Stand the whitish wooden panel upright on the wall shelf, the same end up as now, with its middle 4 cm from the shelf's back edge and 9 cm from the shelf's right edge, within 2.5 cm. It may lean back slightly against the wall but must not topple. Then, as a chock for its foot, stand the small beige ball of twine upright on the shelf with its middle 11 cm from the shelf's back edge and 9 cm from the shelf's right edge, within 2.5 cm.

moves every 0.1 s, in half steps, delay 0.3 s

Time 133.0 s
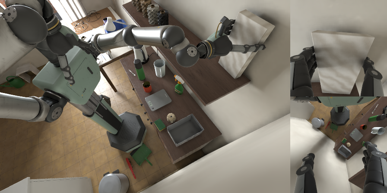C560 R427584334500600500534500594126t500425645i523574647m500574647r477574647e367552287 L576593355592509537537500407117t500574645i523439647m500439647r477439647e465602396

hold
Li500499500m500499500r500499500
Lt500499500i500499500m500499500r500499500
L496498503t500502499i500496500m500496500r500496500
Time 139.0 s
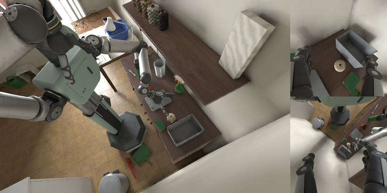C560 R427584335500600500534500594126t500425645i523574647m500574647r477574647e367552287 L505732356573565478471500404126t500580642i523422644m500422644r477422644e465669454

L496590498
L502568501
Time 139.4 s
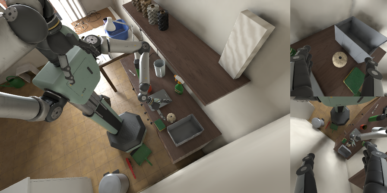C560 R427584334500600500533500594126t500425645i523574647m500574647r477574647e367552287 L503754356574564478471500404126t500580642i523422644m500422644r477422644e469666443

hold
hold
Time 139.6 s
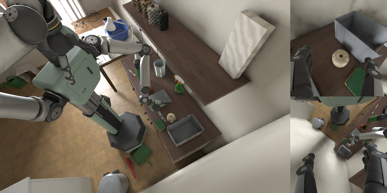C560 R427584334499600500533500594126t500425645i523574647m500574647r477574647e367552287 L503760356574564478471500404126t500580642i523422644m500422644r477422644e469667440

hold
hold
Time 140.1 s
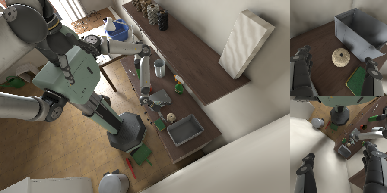C560 R427584335500600500534500594126t500425645i523574647m500574647r477574647e367552287 L503761356574564477471500404126t500580642i523422644m500422644r477422644e469667439

hold
hold
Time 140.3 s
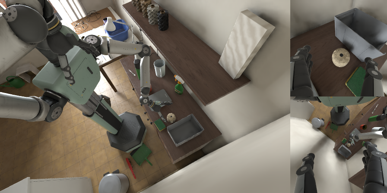C560 R427584335500600500534500594126t500425645i523574647m500574647r477574647e367552287 L503761356574564477471500404126t500580642i523422644m500422644r477422644e469667439

L503518495t500497502i500505502m500505502r500505502e495514491
L509540491t500493502i500508502m500508502r500508502e493522477
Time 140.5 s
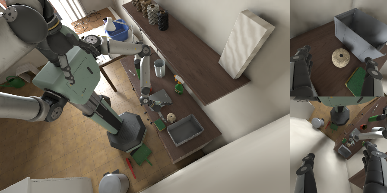C560 R427584335500600500534500594126t500425645i523574647m500574647r477574647e367552287 L503761356574564477471500404126t500580642i523422644m500422644r477422644e469667439

L512554488t500490502i500511502m500511502r500511502e489528466
L515560487t500489501i500511501m500511501r500510501
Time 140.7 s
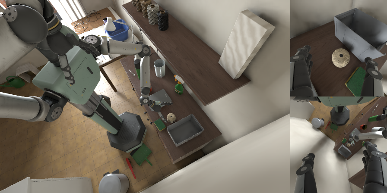C560 R427584335500600500534500594126t500425645i523574647m500574647r477574647e367552287 L504763355574564478471500404126t500580643i523422645m500422645r477422645e469668438

L512558488t500494500i500510500m500510500r500510500
L511544490t500497500i500510500m500510500r500510500
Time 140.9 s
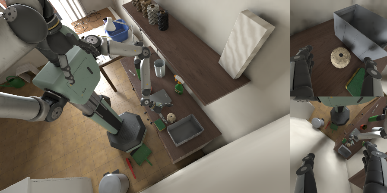C560 R427584335500600500533500594126t500425645i523574647m500574647r477574647e367552287 L506768354574564477471500404126t500574644i523429647m500429646r477429646e468671435

L508534493499502502500t500496500i500511500m500510500r500511500
L504528495t500492500i500511500m500511500r500511500
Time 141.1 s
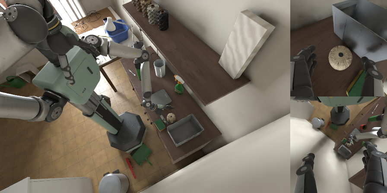C560 R427584334499600500534500594126t500425645i523574647m500574647r477574647e367552287 L507775352574564478471500404115t500569645i523436647m500436647r477435647e466675430

L503514499500500500500t500490500i500511500m500512500r500512500
Lt500490500i500511500m500512500r500512500
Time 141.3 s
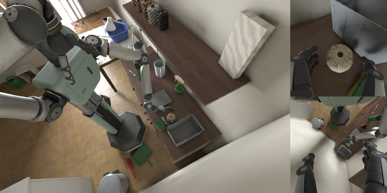C560 R427584334500600500534500594126t500425645i523574647m500574647r477574647e367552287 L508779351573564477470500405109t500568645i523442647m500441647r477441647e465677428

Lt500490500i500512500m500512500r500512500
Lt500491500i500512500m500511500r500512500
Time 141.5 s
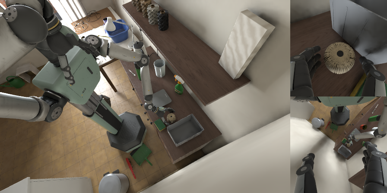C560 R427584335500600500534500594126t500425645i523574647m500574647r477574647e367552287 L509782351573564477470500405097t500563645i523448647m500448647r477448647e464678427

Lt500490500i500511500m500511500r500511500
Lt500490500i500505500m500505500r500505500
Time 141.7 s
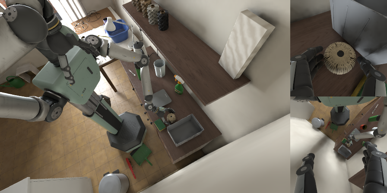C560 R427584335500600500534500594126t500425645i523574647m500574647r477574647e367552287 L509782351573564477470500405085t500558645i523455647m500455647r477455647e464678427

Lt500489500i500504500m500505500r500504500
Lt500499500i500501500m500502500r500501500
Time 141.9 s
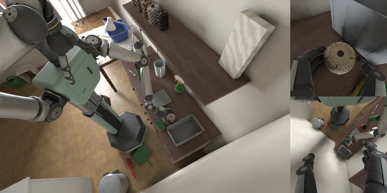C560 R427584335500600500534500594126t500425645i523574647m500574647r477574647e367552287 L509782351573564477470500405074t500553645i523462647m500461647r477462647e464678427

Lt500495500i500503499m500506499r500503499
Lt500491500i500505499m500509499r500506499
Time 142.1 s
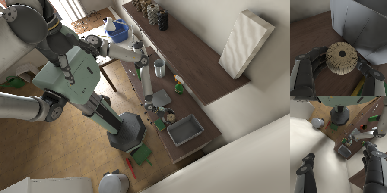C560 R427584335500600500534500594126t500425645i523574647m500574647r477574647e367552287 L509782351573564477470500405070t500549645i523464647m500462647r477464647e464678427

Lt500488499i500506499m500510498r500507499
Lt500486499i500507499m500511498r500508499
Lt500486499
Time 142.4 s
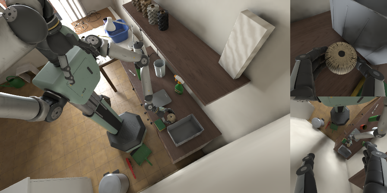C560 R427584334500600500534500594126t500425645i523574647m500574647r477574647e367552287 L509782351573564477470500405069t500549645i523465646m500462647r477465646e464678427

Lt500486499r500508499
Lm500511499
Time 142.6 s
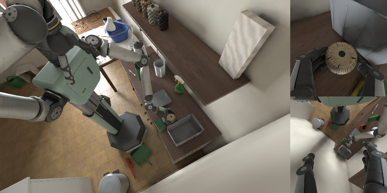C560 R427584335500600500534500594126t500425645i523574647m500574647r477574647e367552287 L509782351573564477470500405068t500548645i523467646m500463647r477465646e464678427

hold
L497494501
